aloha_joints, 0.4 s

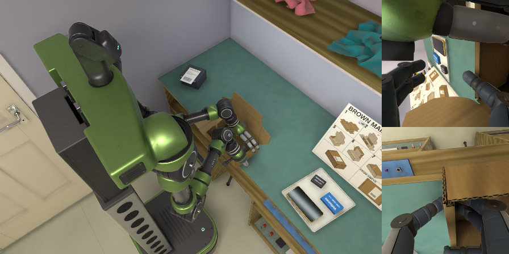R joints -28 -7 104 -42 -100 -63, 445 -127 795, 30 3 -95, -1 100 2, 5, tips 0 -6 143, 12 16 146, -12 16 146. L joints -25 8 90 18 -77 -71, 499 -138 872, 6 -91 -42, 23 42 -88, 56, tips 0 35 145, 12 -38 147, -12 -38 147. Torso joints 640. Base. Camera -48 -636 2121, 25 52 -82, 82 -57 -11
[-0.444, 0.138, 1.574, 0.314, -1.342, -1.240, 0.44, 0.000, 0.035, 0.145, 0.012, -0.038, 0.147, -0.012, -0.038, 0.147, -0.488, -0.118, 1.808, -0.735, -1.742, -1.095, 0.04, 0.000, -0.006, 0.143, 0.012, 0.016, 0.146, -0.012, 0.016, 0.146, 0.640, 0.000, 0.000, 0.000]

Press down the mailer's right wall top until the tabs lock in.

[-0.392, 0.108, 1.678, 0.347, -1.435, -1.266, 0.74, 0.000, 0.071, 0.141, 0.012, -0.037, 0.146, -0.012, -0.038, 0.147, -0.493, -0.118, 1.811, -0.736, -1.749, -1.095, 0.00, 0.000, 0.006, 0.137, 0.012, 0.008, 0.143, -0.012, 0.005, 0.142, 0.640, 0.000, 0.000, 0.000]
